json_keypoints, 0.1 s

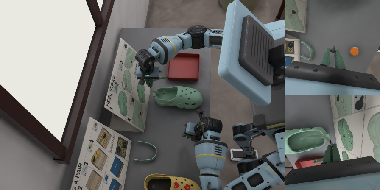R 619 -214 124, 0 3 -100, 100 -4 0, 4. L 440 57 66, 48 -17 -86, -86 11 -50, 15. Base. Camera 475 583 1341, 13 -51 -85, -99 -3 -13
{"right": {"points": [619.6, -217.7, 244.2, 607.4, -213.4, 124.3, 631.1, -214.4, 124.2]}, "left": {"points": [382.9, 76.4, 169.5, 425.2, 58.5, 57.2, 455.7, 54.7, 74.9]}, "base": [0.0, 0.0, 0.000]}

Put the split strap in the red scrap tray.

{"right": {"points": [608.2, -261.2, 253.7, 592.2, -254.1, 134.3, 618.3, -253.1, 133.7]}, "left": {"points": [382.9, 75.8, 169.5, 431.8, 57.2, 61.0, 449.0, 55.0, 71.0]}, "base": [-0.1, 0.1, 0.000]}
